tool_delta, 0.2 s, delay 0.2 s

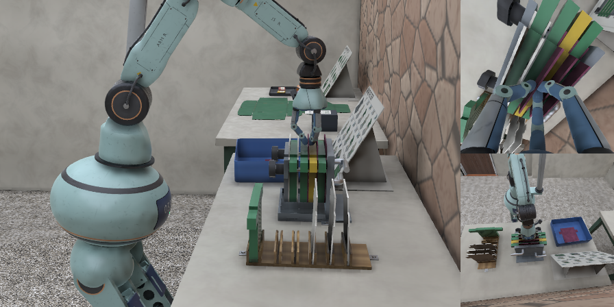R 217 424 1692, 1 100 0, 99 -1 -12, 1, tips 0 -11 147, 6 4 146, -6 4 146. Base. Camera 1429, 0 26 96, 100 1 0

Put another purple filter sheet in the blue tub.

R499493500500500500499t500509496i491494494m509494494 B500500500
